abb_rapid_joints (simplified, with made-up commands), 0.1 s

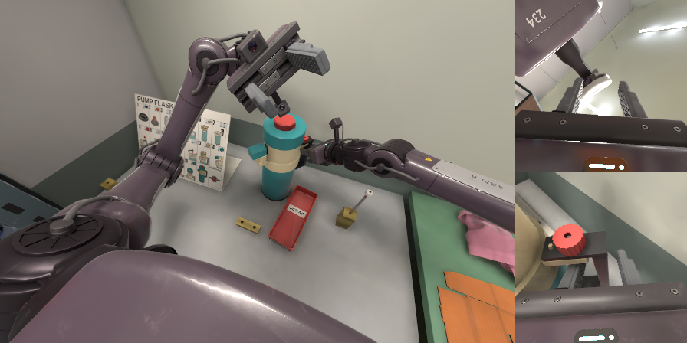R joints 88 32 -101 93 -21 -8 -87, 625 59 177, 51 66 -55, 79 -61 -1, 45. L joints 55 33 -20 110 -57 79 50, 298 72 537, -78 -58 22, 59 -58 56, 50. Torso joints 648. Camera 126 31 613, 58 26 -77, 40 -92 0
T_ROB_R: MoveAbsJ [88.0,32.4,-100.9,93.0,-21.4,-7.9,-87.2], v10, fine, tool0;
T_ROB_R: g_MoveTo 44.7;
T_ROB_L: MoveAbsJ [54.9,32.5,-19.7,110.0,-56.7,78.6,49.6], v10, fine, tool0;
T_ROB_L: g_MoveTo 49.6;
Set_torso [647.6];

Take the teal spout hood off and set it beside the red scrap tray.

T_ROB_R: MoveAbsJ [87.8,32.4,-100.9,92.8,-21.4,-7.6,-87.1], v20, fine, tool0;
T_ROB_L: MoveAbsJ [54.9,32.5,-19.8,109.9,-56.7,78.6,49.6], v10, fine, tool0;
